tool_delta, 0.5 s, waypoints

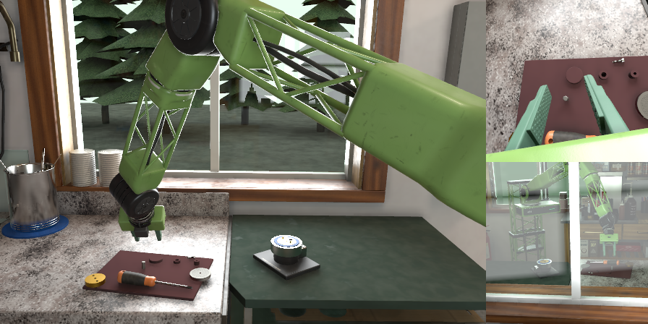R -259 480 1066, -4 76 65, 100 -1 7, 49. Base. Camera 581, 0 24 97, 100 -1 0

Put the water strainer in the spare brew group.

R478482525503500499500 B500500500
